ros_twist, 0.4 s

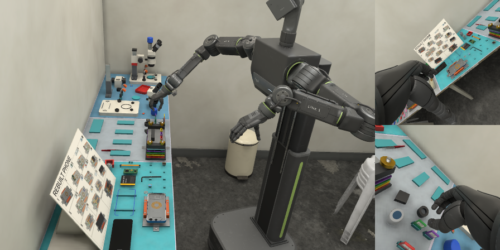R 483 -493 110, 3 0 -100, 97 -22 3, 18, tips 13 24 104, 20 55 105, 5 55 105, -8 34 56, -17 32 50. L 386 322 387, 0 0 -100, -97 26 0, 81, tips 13 10 103, 18 -89 104, 3 -90 105, -11 -90 102, -24 -88 86. Base. Camera 991 1235 1016, -33 -81 -48, -94 34 7

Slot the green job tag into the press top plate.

right_twist: {linear: {x: -0.002, y: -0.009, z: -0.051}, angular: {x: 0.01, y: 0.00, z: -0.01}}
right_gripper: {position: 0.018}
right_thumb: {thumb_x: 0.000, thumb_y: 0.000, thumb_z: 0.000}
right_index: {index_x: 0.000, index_y: 0.000, index_z: 0.000}
right_middle: {middle_x: 0.000, middle_y: 0.000, middle_z: 0.000}
right_ring: {ring_x: 0.000, ring_y: 0.000, ring_z: 0.000}
right_little: {little_x: 0.000, little_y: 0.000, little_z: 0.000}
left_twist: {linear: {x: 0.001, y: -0.001, z: 0.000}, angular: {x: 0.00, y: 0.00, z: 0.00}}
left_gripper: {position: 0.081}
left_thumb: {thumb_x: 0.000, thumb_y: 0.000, thumb_z: 0.000}
left_index: {index_x: 0.000, index_y: 0.000, index_z: 0.000}
left_middle: {middle_x: 0.000, middle_y: 0.000, middle_z: 0.000}
left_ring: {ring_x: 0.000, ring_y: 0.000, ring_z: 0.000}
left_little: {little_x: 0.000, little_y: 0.000, little_z: 0.000}
cmd_vel: {linear: {x: 0.000, y: 0.000}, angular: {z: 0.000}}
